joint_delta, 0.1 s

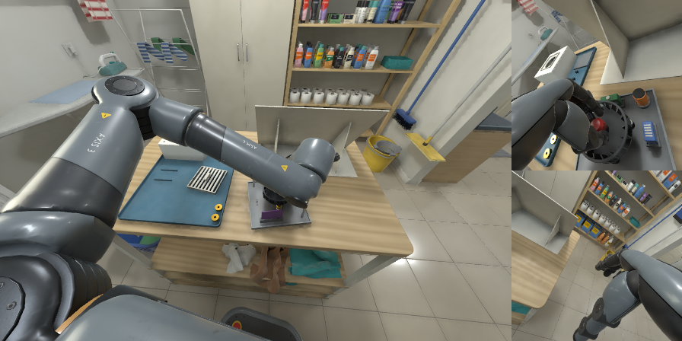R joints 6 81 52 103 -94 111 -172, 380 -420 372, 1 0 -100, 100 0 1, 96, tips 17 -13 122, 29 106 123, 6 107 125, -18 107 121. L joints 95 44 -91 124 71 -102 148, 489 36 88, 0 -2 -100, -66 -75 1, 24, tips 17 -25 123, 25 -66 125, 6 -66 124, -13 -40 67. Torso joints 595. Base. Head 15 45. Camera 129 19 512, 68 18 -71, 25 -97 0

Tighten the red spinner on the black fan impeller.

R499498501502500501501500t500500500i500500500m500500500r500500500 L538467484455591488589496t500495499i500502499m500502499r500500500 B500500500
